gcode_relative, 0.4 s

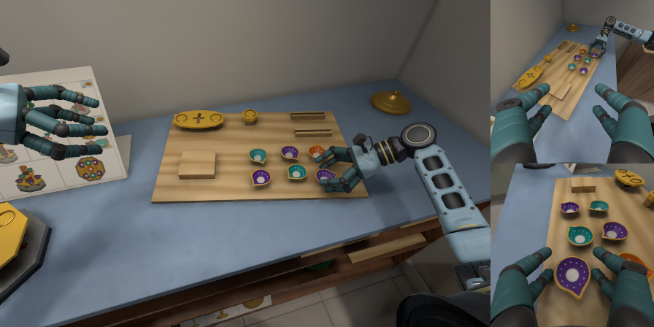R 450 -333 845, 24 78 -57, 96 -29 0, 58, tips 19 -37 131, 19 37 131, -19 37 131, -19 -38 131. L 484 143 1094, 21 -79 -57, -97 -26 0, 63, tips 19 40 131, 19 -40 131, -19 -40 131, -19 40 131. Base. Head -15 49. Camera 128 -21 1347, 63 -17 -76, -27 -96 0

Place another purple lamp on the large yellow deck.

T1 G91 G1 X0.0 Y0.0 Z0.0 A0.0 B0.0 C0.0 S45.6
T1 M100 (thumb) 0.0 4.0 -0.9
T1 M100 (index) 0.0 -4.7 -0.5
T1 M100 (middle) 0.0 -4.8 -0.4
T1 M100 (ring) 0.0 4.8 -0.4
T2 G91 G1 X0.0 Y0.0 Z0.0 A0.0 B0.0 C0.0 S63.6
